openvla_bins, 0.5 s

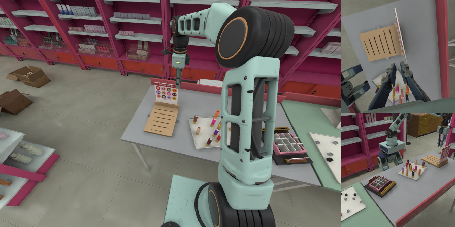R 46 -174 681, 1 64 77, 21 -75 63, 16. Base. Camera 672, 0 -64 -77

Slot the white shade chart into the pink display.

74 100 148 129 131 133 30 128 128 128
